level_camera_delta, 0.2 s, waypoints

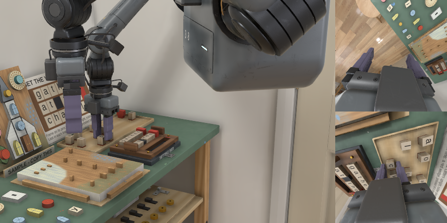R -196 551 1493, 0 100 0, -87 0 50, 30. L -180 319 956, 0 100 0, -19 0 98, 94. Base. Camera 587, 0 31 95, 100 0 0

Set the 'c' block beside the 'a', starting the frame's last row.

R500500500500500500472 B500500500
